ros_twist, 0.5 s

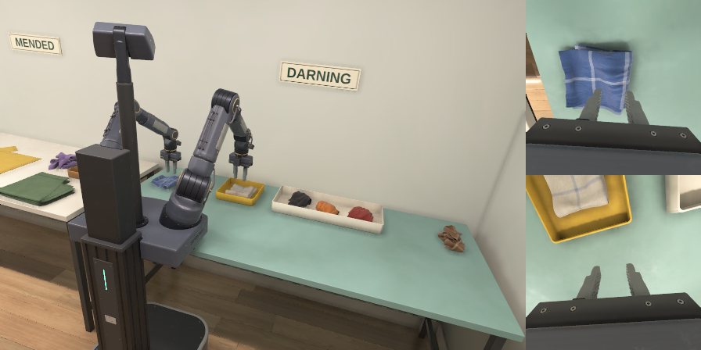R 473 -245 183, 0 0 -100, -17 -98 0, 41. L 592 214 86, 0 0 -100, -12 -99 0, 37. Base. Camera -972 -731 861, 89 23 -40, 28 -96 8

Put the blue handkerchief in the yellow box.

right_twist: {linear: {x: 0.000, y: 0.000, z: 0.000}, angular: {x: 0.00, y: 0.00, z: 0.00}}
right_gripper: {position: 0.041}
left_twist: {linear: {x: -0.002, y: -0.044, z: -0.095}, angular: {x: -0.01, y: -0.01, z: 0.05}}
left_gripper: {position: 0.037}
cmd_vel: {linear: {x: 0.000, y: 0.000}, angular: {z: 0.000}}
